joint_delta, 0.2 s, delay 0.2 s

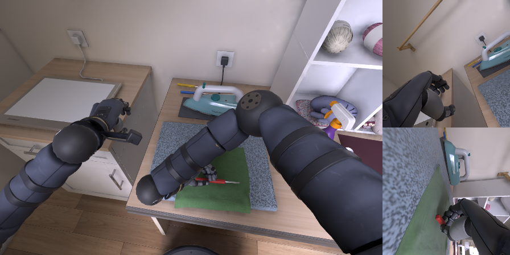R joints 82 -13 -128 95 67 -115 120, 383 -53 786, -10 -68 -72, 95 -29 14, 2, tips 16 41 123, 21 62 126, 4 53 123, -13 53 121, -27 55 109. L joints 20 43 -28 138 7 -82 48, 501 204 952, 43 1 -90, -90 0 -43, 39, tips 15 -20 124, 21 -74 125, 4 -74 125, -13 -75 122, -28 -77 110. Torso joints 661. Base. Head 0 50. Camera 127 0 1367, 64 0 -77, 0 -100 0

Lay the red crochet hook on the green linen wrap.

R484503500490484497495498t504514494i499483494m500500500l500500500 L498500500499498502501501t500499500i500500500m500500500r500500500l500500500 T501 B500500500 E500499
